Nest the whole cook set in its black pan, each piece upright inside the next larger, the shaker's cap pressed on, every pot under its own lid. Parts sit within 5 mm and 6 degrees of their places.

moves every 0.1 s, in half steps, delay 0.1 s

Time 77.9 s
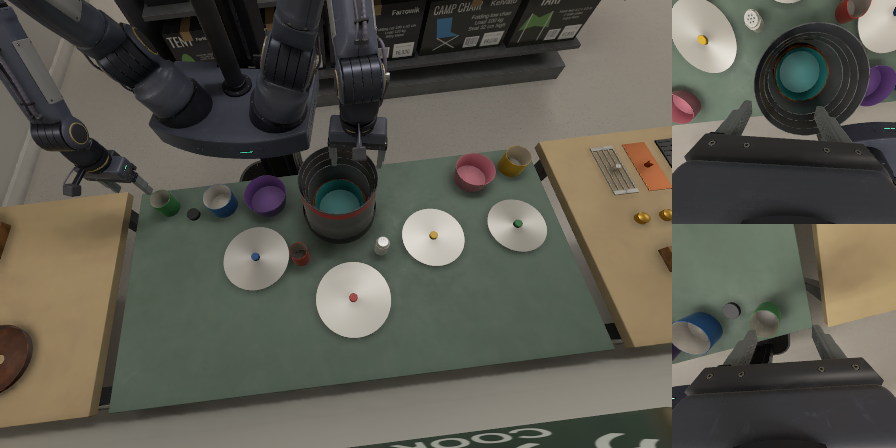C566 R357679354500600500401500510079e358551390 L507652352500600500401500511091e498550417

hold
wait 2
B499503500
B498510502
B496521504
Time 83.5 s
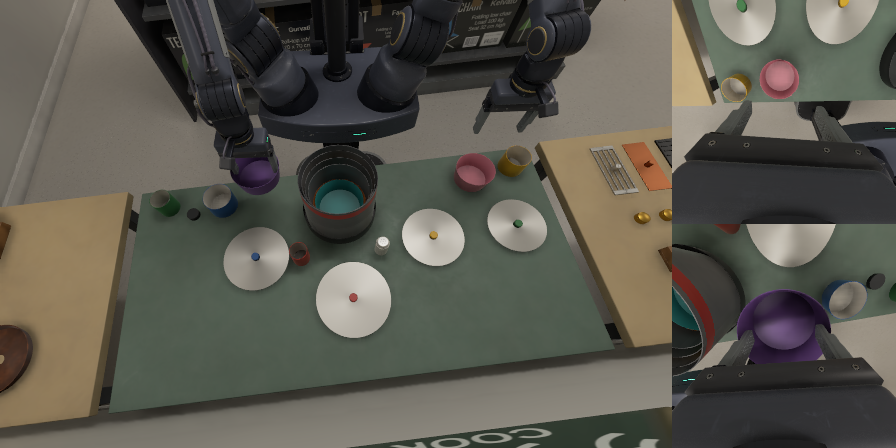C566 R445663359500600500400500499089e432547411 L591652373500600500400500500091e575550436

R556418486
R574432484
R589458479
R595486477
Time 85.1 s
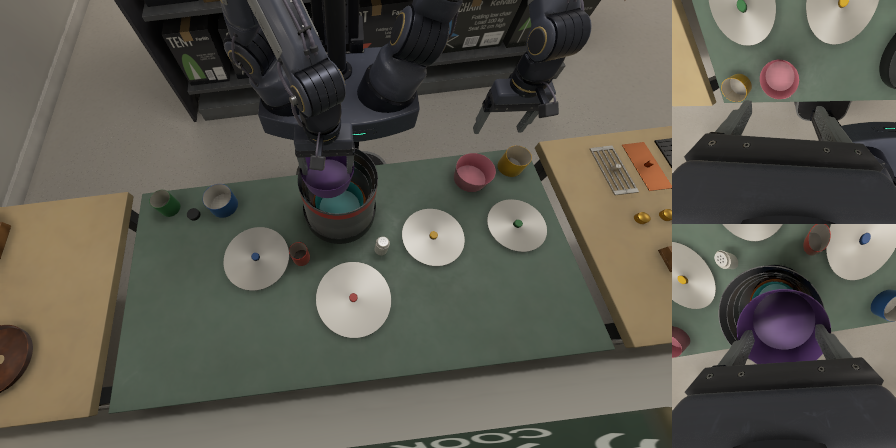C566 R490651347500600500400500500089e457549403 L591652373500600500400500500091e575550436

R537546519
R526564515500500498500
R508576506
R498580502
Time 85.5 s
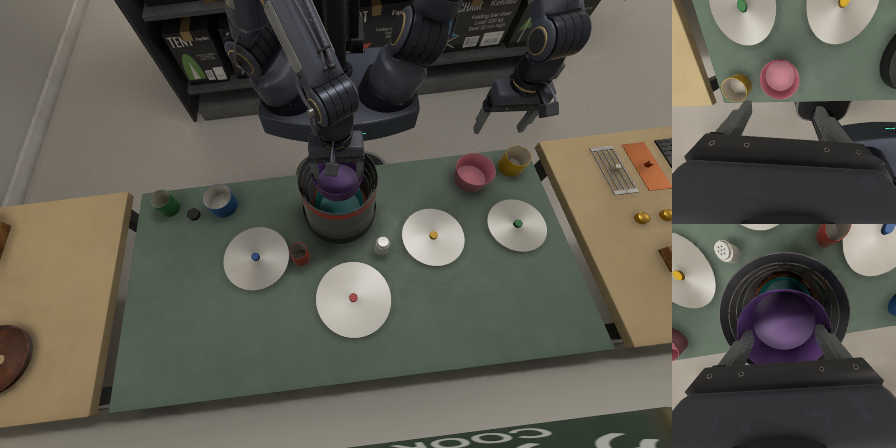C566 R496662350500600500400500499089e463551400 L592652373500600500400500500091e575550436

R498578502
R498578502
R498578502
R498566502
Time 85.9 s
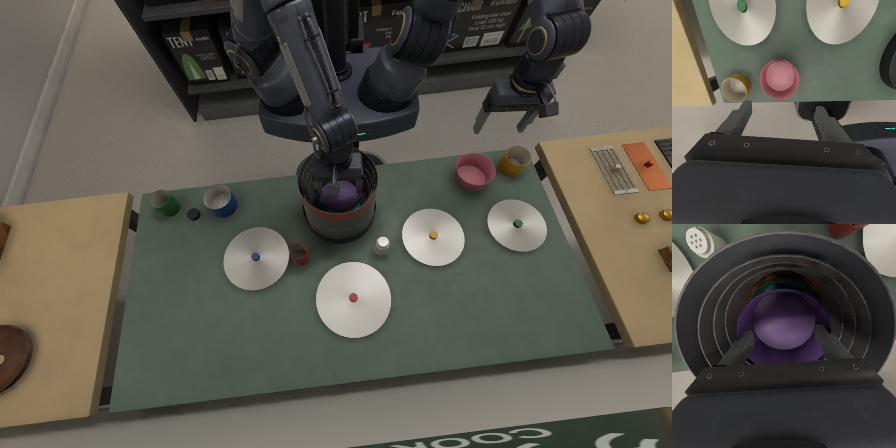C566 R496680350500600500400500499089e471557390 L591652373500600500400500500091e575550437

R498558502
R498542502
R498528502
R498514502
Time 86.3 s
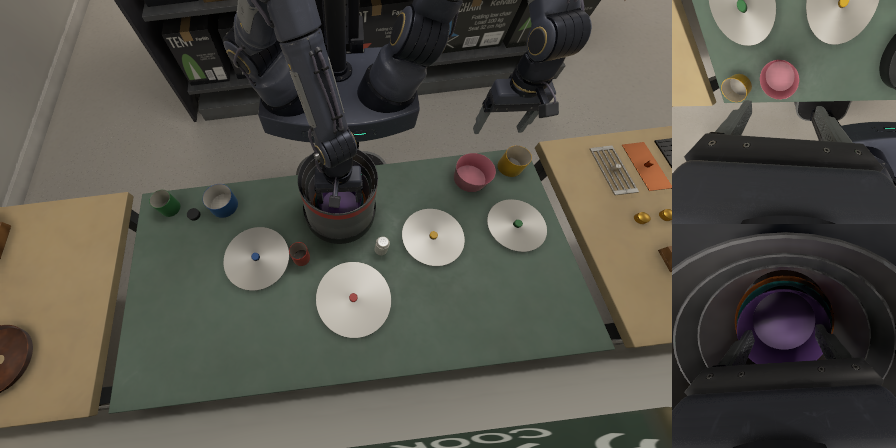C566 R496692350500600500400500499089e477564383 L591652373500600500400500500091e575550437

hold
hold
R498500502500500500490
hold
hold
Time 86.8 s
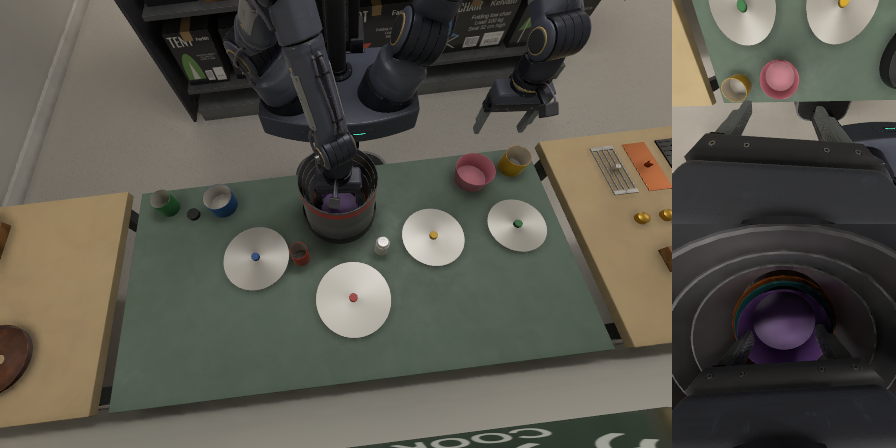C566 R496693350500600500400500500089e477565381 L591652373500600500400500500091e575550436

hold
hold
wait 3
R498468502 L498506502500500500477
R498438502 L500514502
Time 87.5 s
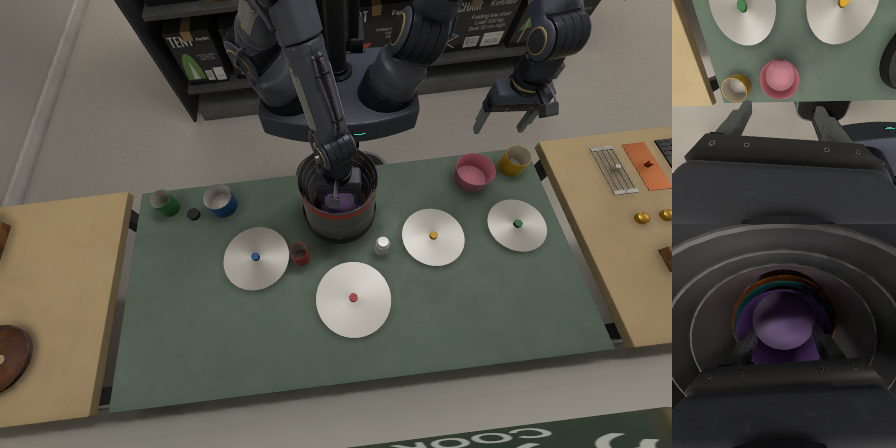C566 R496693350500600500400500500079e477565381 L591652373500600500400500500091e575550437

R498412502 L500520504
R498400500 L500524504
R492394502 L502528502
R480394503e450462561 L504532502
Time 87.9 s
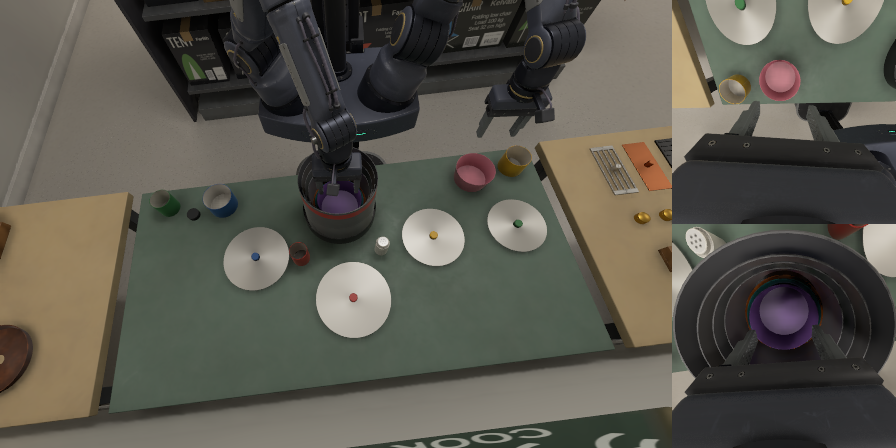C566 R496675350501600500400501499079e469556392 L592656373500600501400500500068e575550433

R460400503e440466558 L502534502
R440414506 L502536504
R416438506 L502534504
R400464509 L502532502
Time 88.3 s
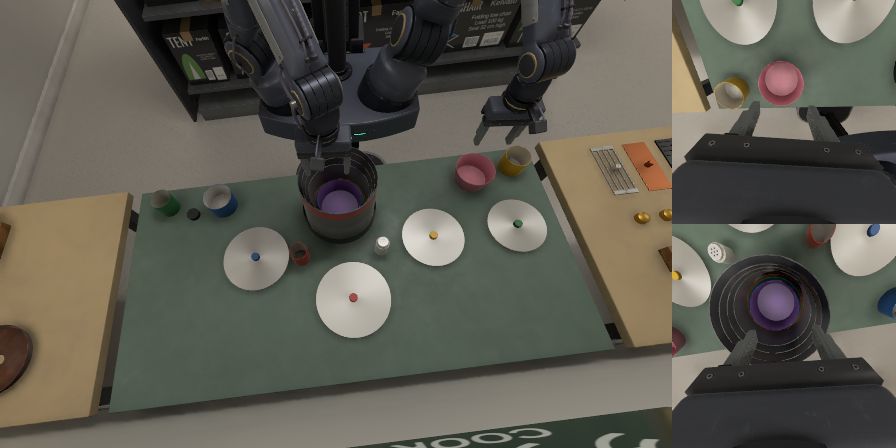C566 R486652350501600500400501499079e451547406 L593665373500600501400500500068e576550423

R394484509 L502530502
R388496509 L502528502
R388504509500500502500 L502526502
R392508509 L502522504
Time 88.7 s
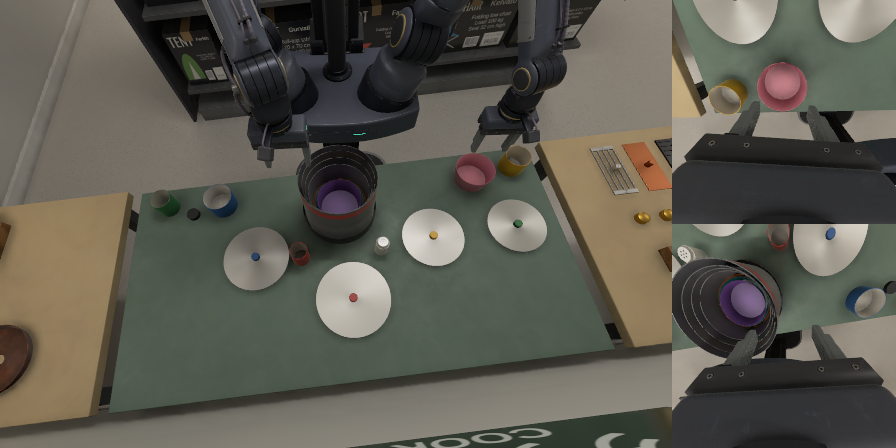C566 R465649352501600500400501499079e438546411 L594672373500600500400500500068e576551417

R400508507 L502520504
R412506506 L502518502
R428506506 L502514502
R450506505 L500510502
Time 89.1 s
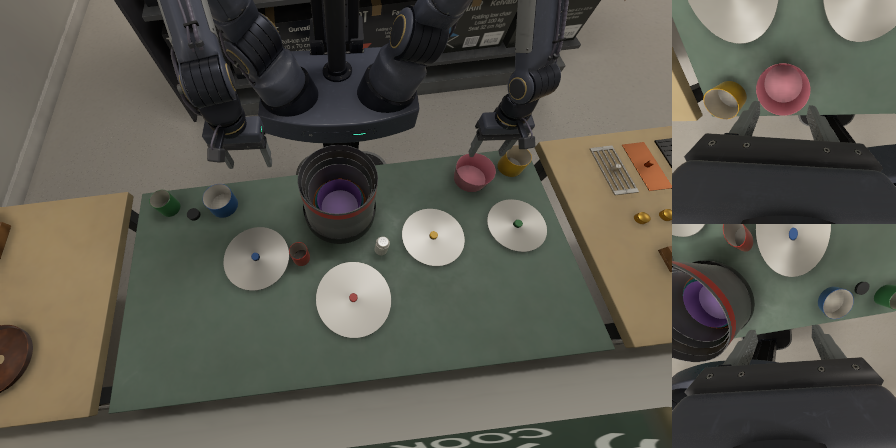C566 R442651354501600500400501499079e427547416 L594677373500600501400500500068e577552411

R472502505 L500506502
hold
hold
hold
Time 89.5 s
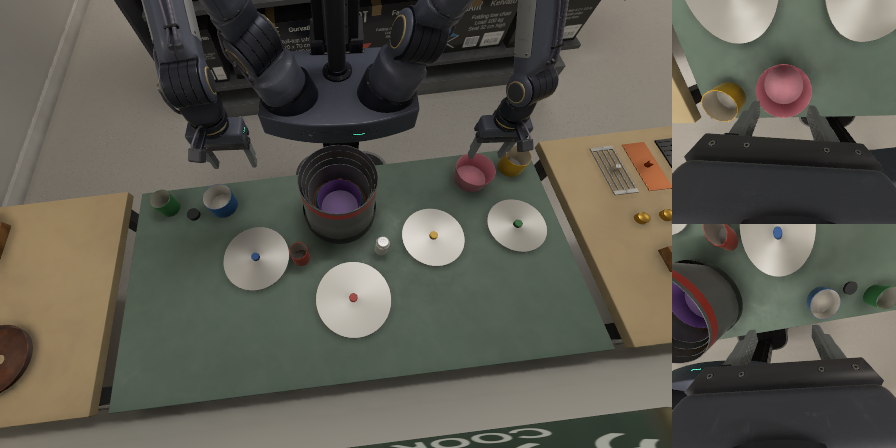C566 R436652354500600500400500500079e426548417 L594678373500600500400500500068e577552410

hold
hold
R502500500
L500500502
hold
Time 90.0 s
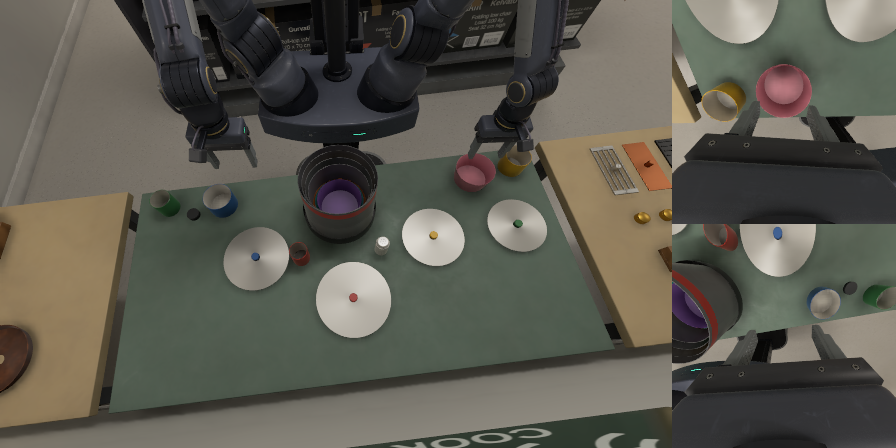C566 R437652354500600500400500499079e426548417 L595678373500600500400500500068e577552410

hold
hold
L500518504498498500500
L500540506
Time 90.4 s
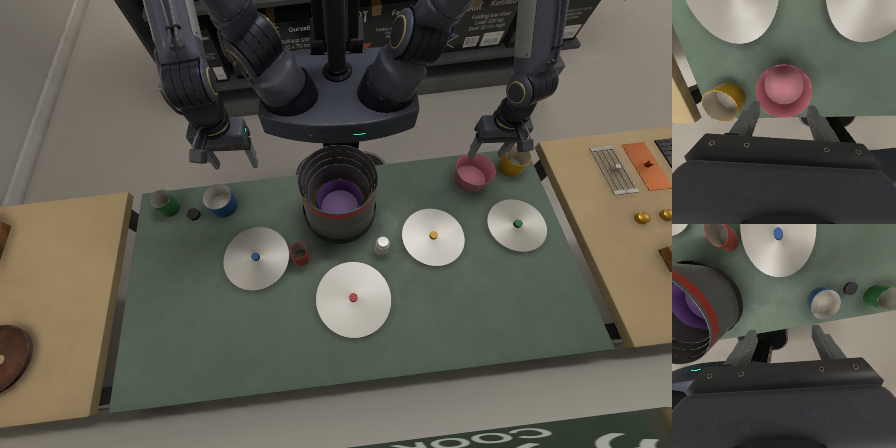C566 R437652354500600500400500500079e426548417 L595680374500600500400500500068e578553408

L500556506
L498560502
L498554502
L498546502
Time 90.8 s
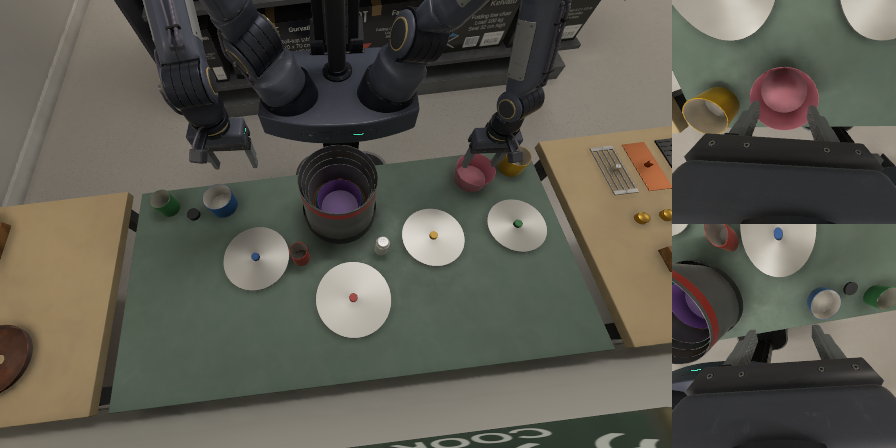C566 R437652354500600500400500500079e426548417 L595691374500600500400500499068e581558398

L500534502
L500524502
hold
L498502502
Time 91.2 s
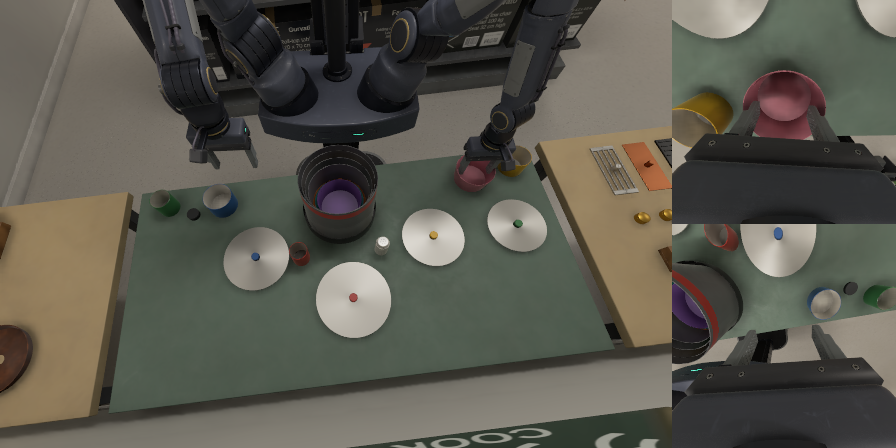C566 R437652354500600500400500499079e426548417 L595699374500600500400500499068e585564390

hold
hold
L500498500500502500512
hold
hold
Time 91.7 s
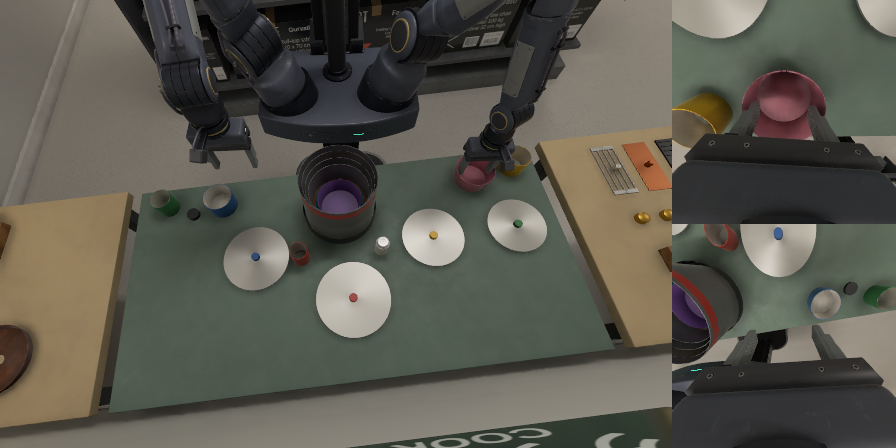C566 R437652354500600500400500499079e426548417 L595699374500600500400500500068e585564390

hold
hold
hold
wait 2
L484482496
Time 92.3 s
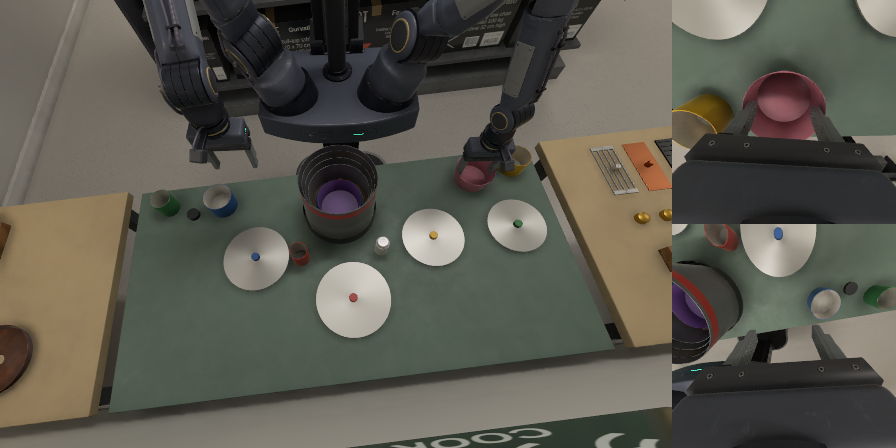C566 R437652354500600500400500500079e426548417 L595699374500600500400500500077e585564390

L464462491
L446442486
L433430482
L423424480
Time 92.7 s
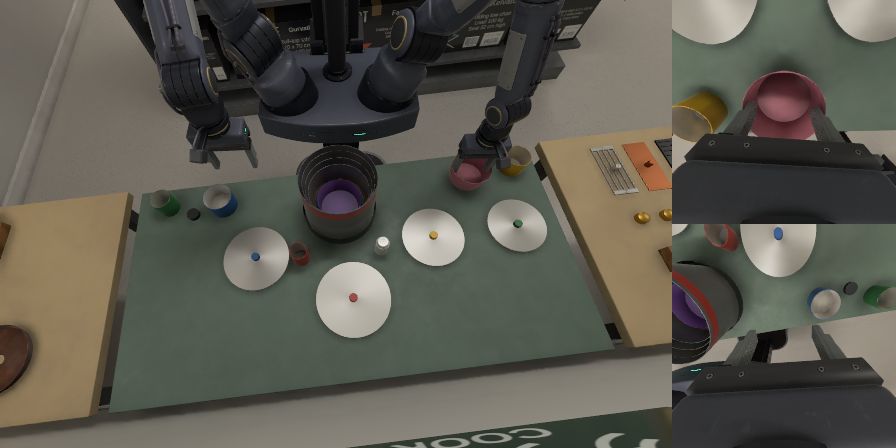C566 R437652354500600500400500500079e426548417 L588691372500600500400500500078e578558394

L425424480
L423422478
L421422478
L419424478
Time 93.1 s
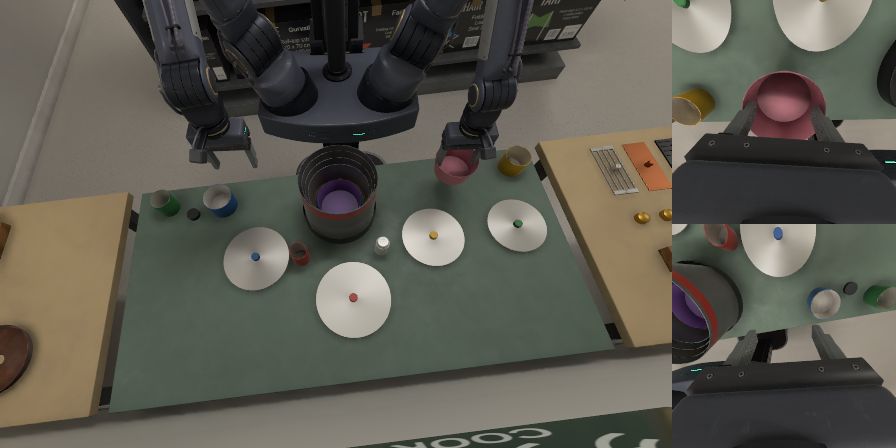C566 R437652354500600500400500499079e426548417 L571675367500600500400500500078e569550409

L421428478
L419430476
L413430474
L411438474
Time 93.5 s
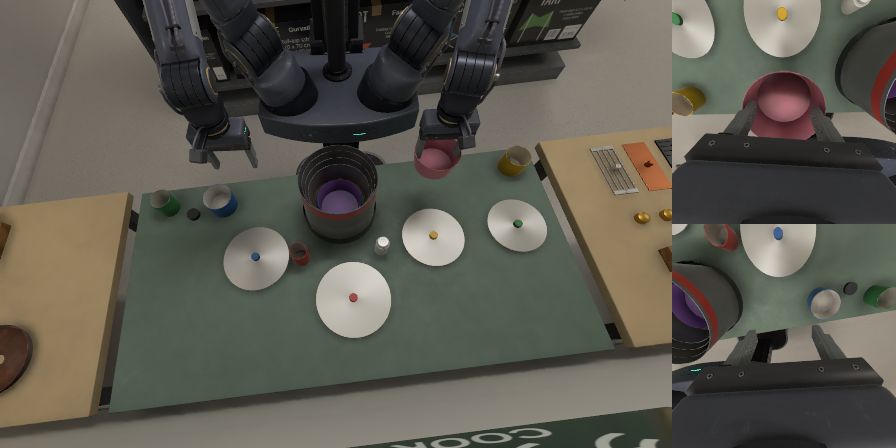C566 R437652354500600500400500500079e426548417 L551656361500600500400500500078e570548419

L409446477
L405454475
L399464471
L397480471
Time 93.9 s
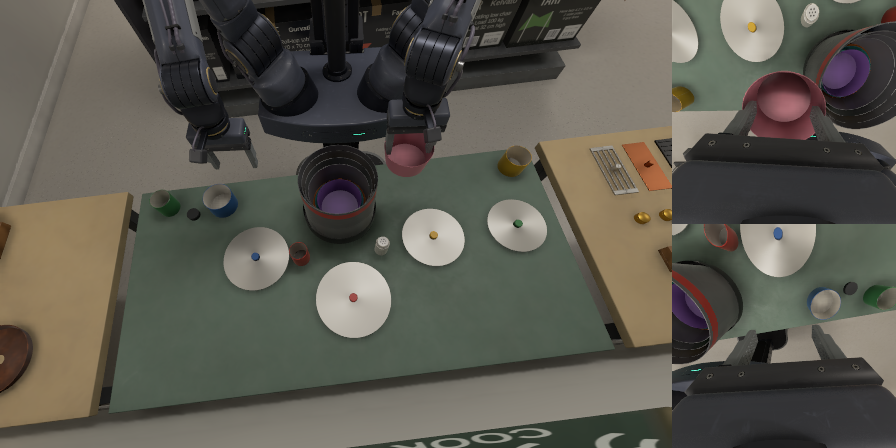C566 R437652354500600500400500500079e426548417 L531645355500600500400500500078e562547414

L399494471e427498458
L411512474
L423524480
L444526486
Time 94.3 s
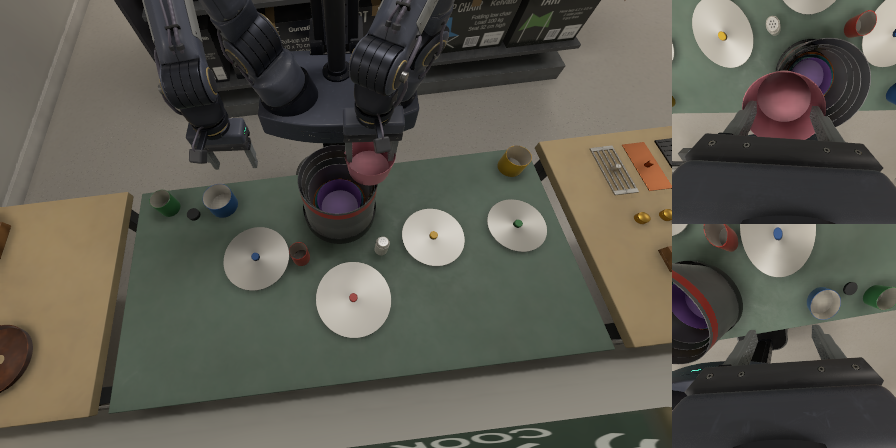C566 R437652354500600500400500500079e426548417 L510646349501600500400501500078e546548404

L464520489
L482510497
hold
hold
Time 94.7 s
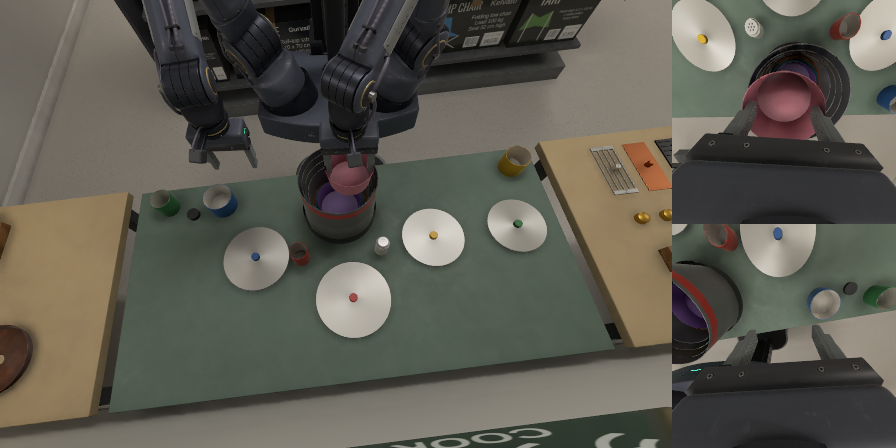C566 R437652354500600500400500499079e426548417 L503649347500600500400500500078e541549401

hold
hold
hold
L504498500
hold
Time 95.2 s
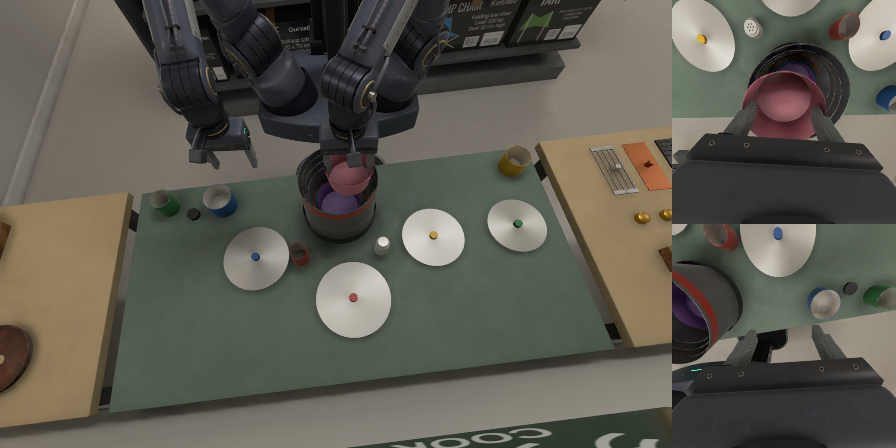C566 R437652354500600500400500500079e426548417 L503649347500600500400500500078e541549401

hold
hold
L486520508
L470542515
L468554515
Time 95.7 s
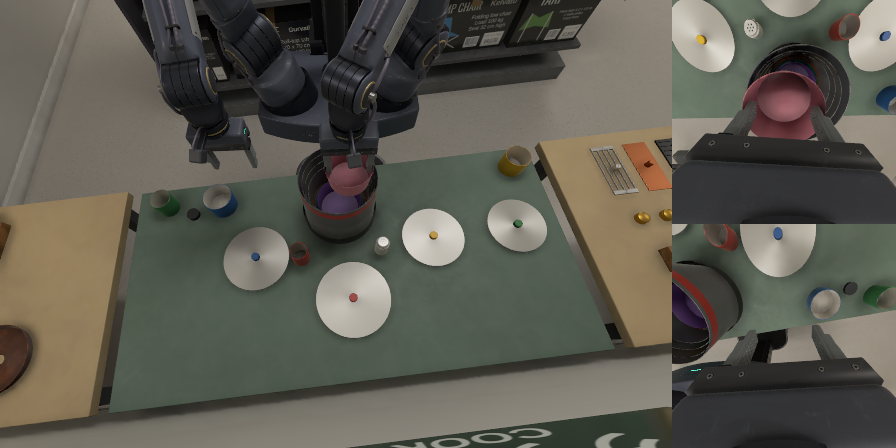C566 R437652354500600500400500500079e426547417 L502651347500600500400500500078e540549400

L474558513
L486558508
L496558504
L500558502
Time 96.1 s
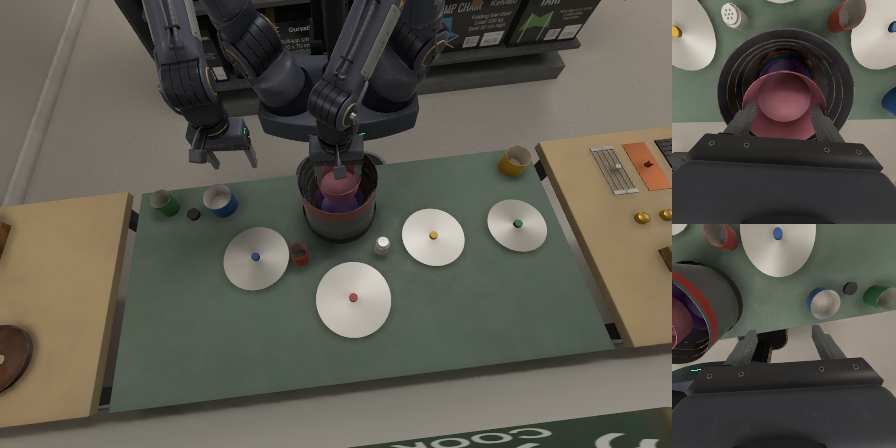C566 R437652354500600500400500500079e426548417 L496664350500600500400500500078e532552395

L502562502
L502562502
L502564502
L502558502
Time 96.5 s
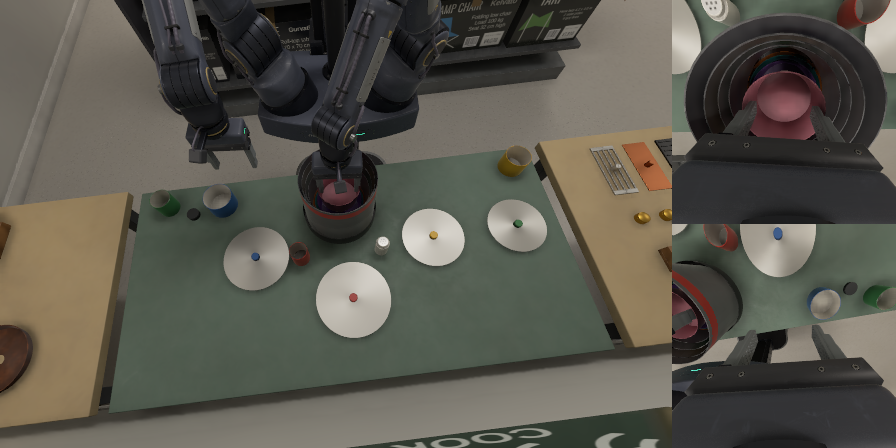C566 R437652354500600500400500500079e426548417 L496678350500600500400500500078e526557388

L500550502
L500538502
L502526502
L502512502
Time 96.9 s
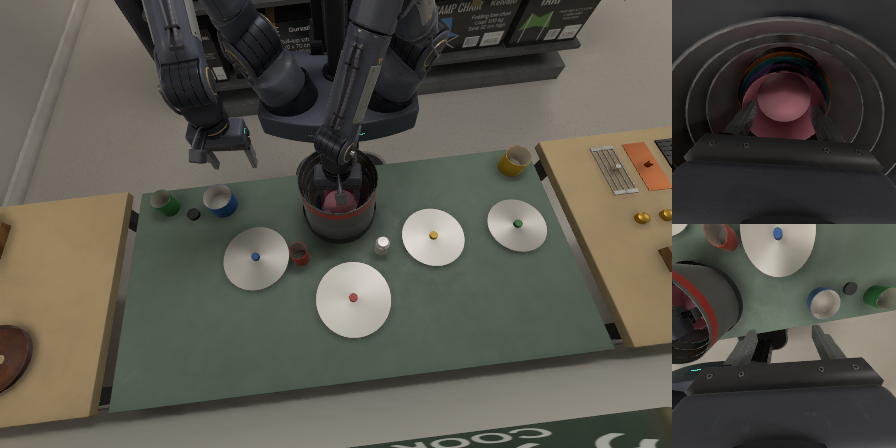C566 R437652354500600500400500500079e426548417 L496690350500600500400500500078e520564381

hold
hold
L500500502500500500490
hold
hold
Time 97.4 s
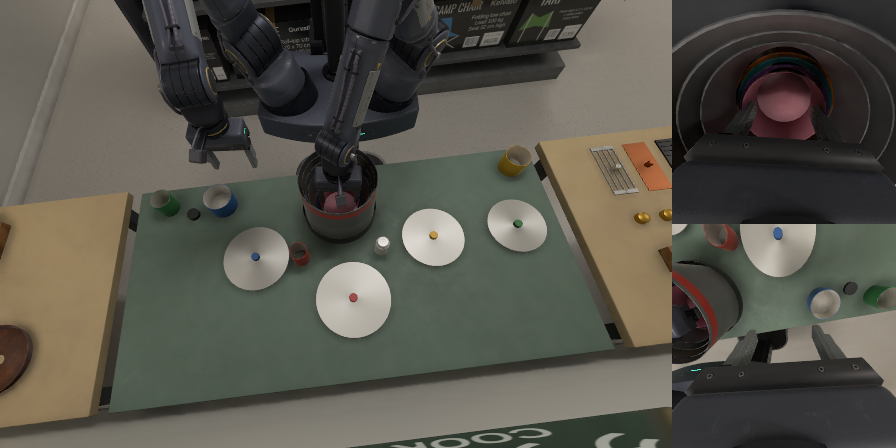C566 R437652354500600500400500500079e426548417 L496691350500600500400500500078e519564381

L502500502
hold
hold
hold
R494506504498500500467 L500470502
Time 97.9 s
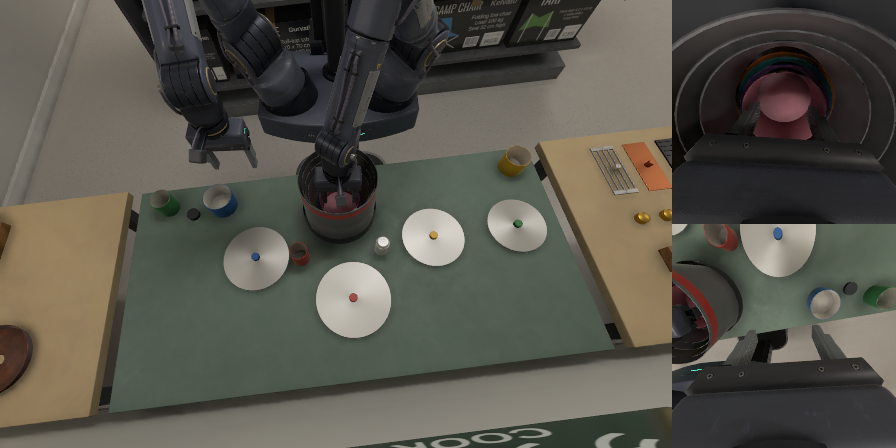C566 R437652354500600500400500500079e426548417 L496691350500600500400500500068e519564380

R484514504 L502440502
R478520505 L504416502
R474526505 L506402502
R470532507 L514394504
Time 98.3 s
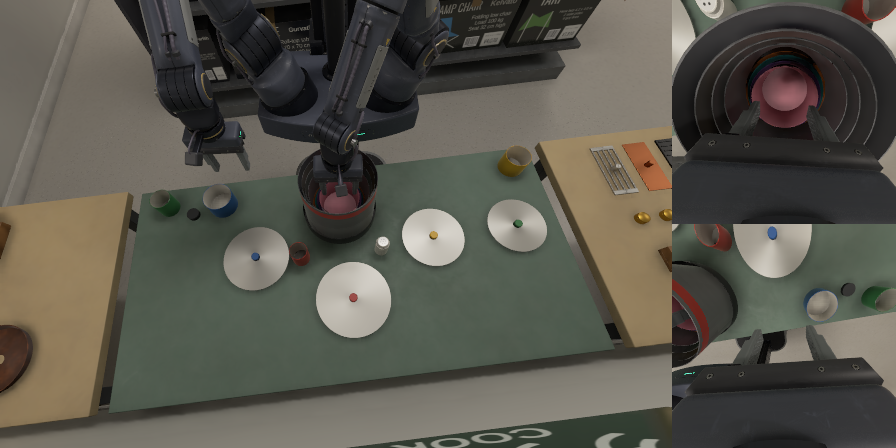C566 R432656354500600499400500499048e427548415 L496674350500600500400500500068e528555390

R466534507 L526398507
R462536505 L546404511
R462536505 L566420512
R464536507 L586446516
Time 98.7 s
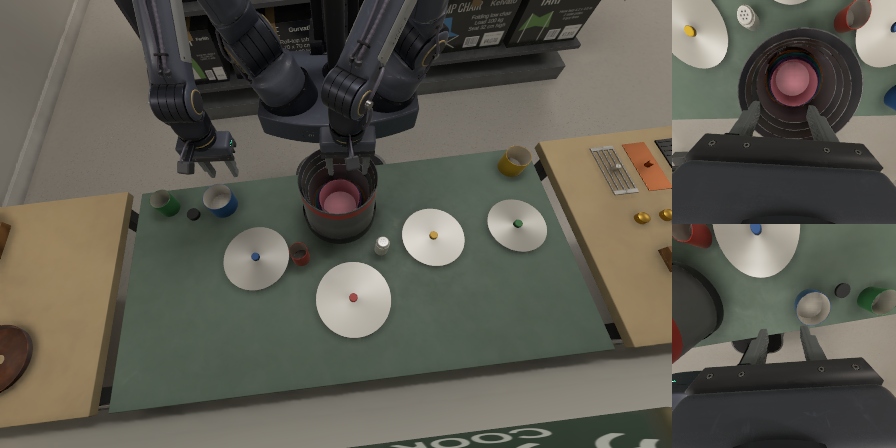C566 R424665355500600499400500500046e428549409 L506653352500600499400500500068e544548403

R464536507 L599470519
R466534505 L605488521
R466532505 L607498521
R470528505 L607504521
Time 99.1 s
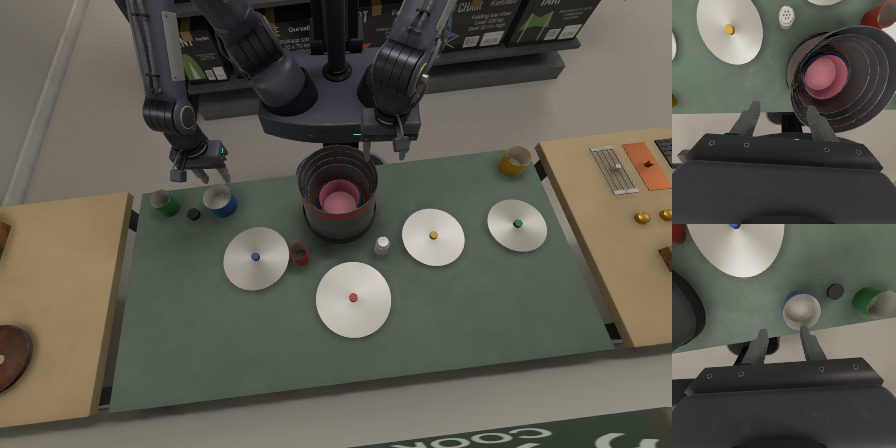C566 R417672356500600500400500500046e428550403 L526649355500600499400500500068e557547410

R474524505 L603506521
R478520505500502500500 L595506519
R480518505 L584506516
R484516502 L566506514
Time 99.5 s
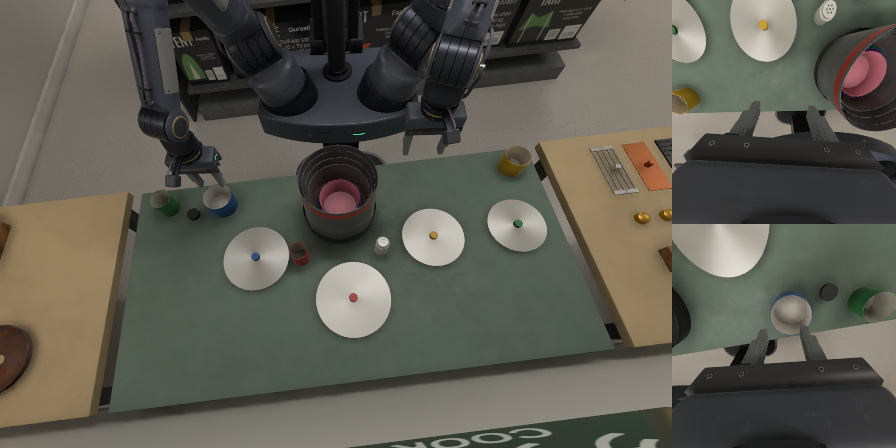C566 R410678357500600500400500500046e425553396 L550651359499600500400499500068e571548421

R486512502 L548504511
R492506502 L526502505
L508500502
hold
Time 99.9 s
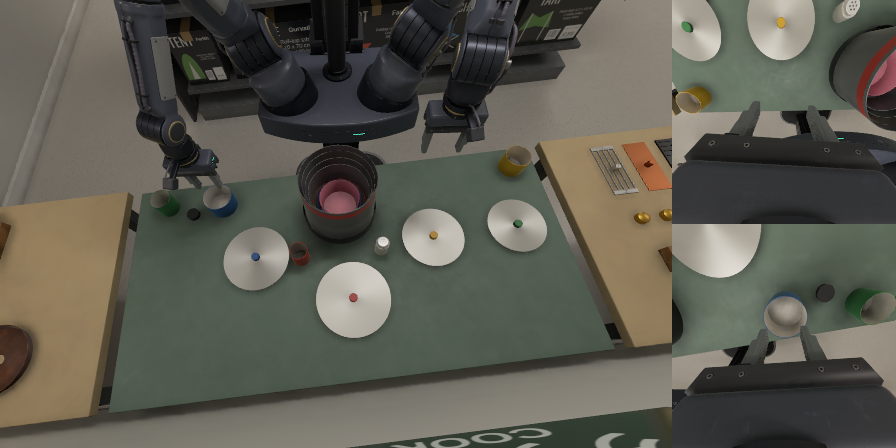C566 R409680357500600500400500500046e424554394 L556652360500600500400500500068e573549423

R500500502
hold
hold
L498498502
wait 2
L500500502
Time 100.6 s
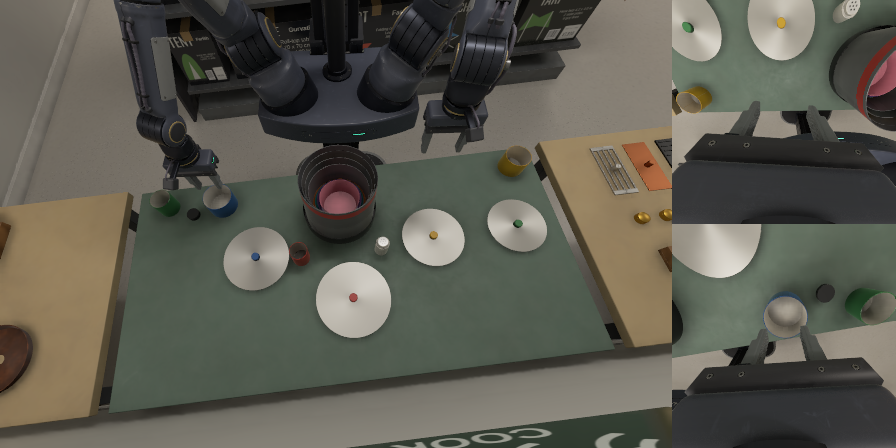C566 R409680357500600500400500500046e424554394 L556652360500600500400500500068e573549423

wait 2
R498526500
R494552500
R494566500
R498562502
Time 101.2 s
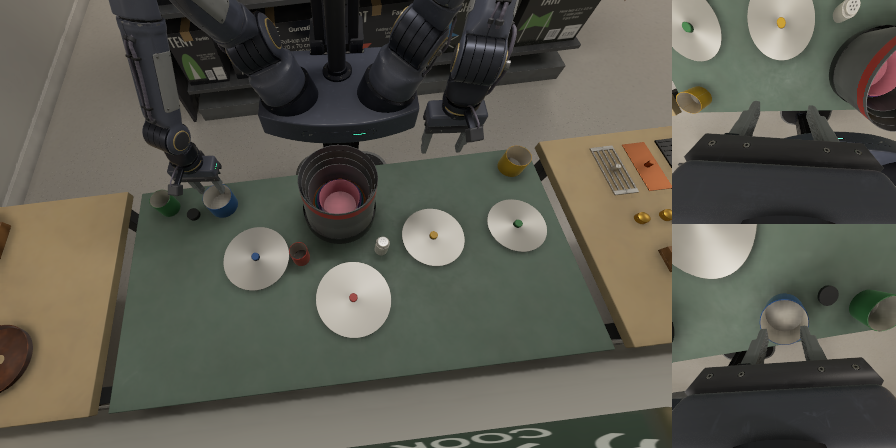C566 R408689357500600500400500500046e422559385 L556652360500600500400500500068e573549423

R502550504
R502534502
R500516502
R500504502
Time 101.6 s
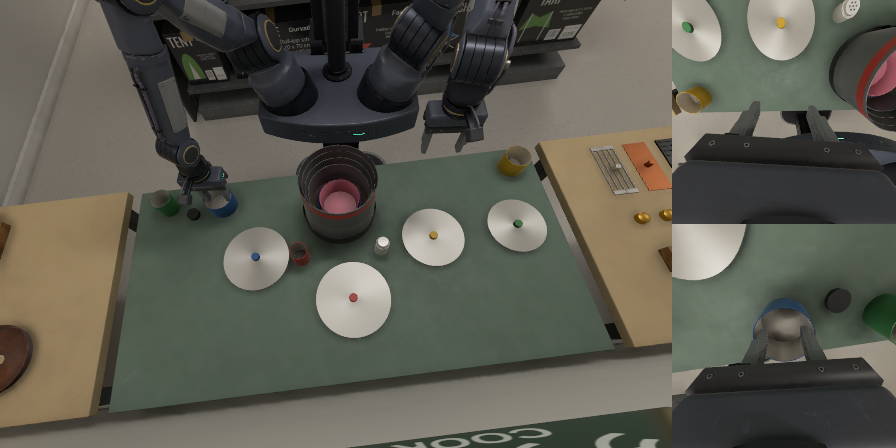C566 R408698357500600500400500500046e420565379 L556652360500600500400500500068e573549423

hold
hold
R500498500500500500512
hold
hold
